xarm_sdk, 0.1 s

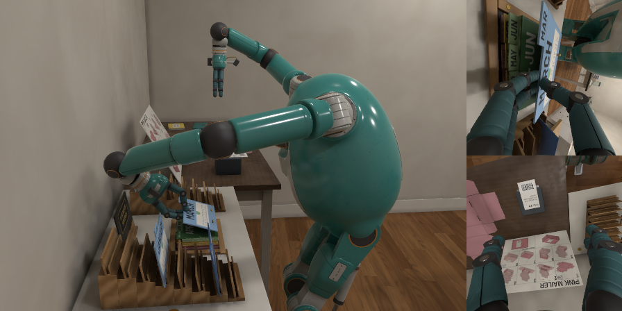R 386 -343 367, 1 0 -100, 0 100 0, 126, tips 0 -75 146, 12 74 147, -12 74 147. L 452 239 98, -71 -27 -65, -63 -17 76, 0, tips 0 1 143, 12 -13 149, -12 -14 150. Base. Camera 285 1313 576, 2 -96 -28, -100 -3 1
right.set_servo_cartesian([386.5, -342.9, 367.5, -179.8, 0.4, -179.9])
right.set_gripper_position(850)
right.move_thumb(0.0, -74.9, 145.6)
right.move_index(11.5, 73.6, 146.7)
right.move_middle(-11.5, 73.6, 146.7)
left.set_servo_cartesian([452.0, 239.2, 98.3, 130.3, -2.8, -71.4])
left.set_gripper_position(0)
left.move_thumb(0.0, 0.5, 143.3)
left.move_index(11.5, -13.4, 149.0)
left.move_middle(-11.5, -13.5, 149.5)
base.move(0.0, 0.0, 0.0)

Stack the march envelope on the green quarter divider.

left.set_servo_cartesian([452.3, 239.3, 98.4, 130.4, -2.8, -71.5])
left.move_thumb(0.0, -8.9, 138.5)
left.move_index(11.5, 0.4, 143.5)
left.move_middle(-11.5, -0.4, 144.4)
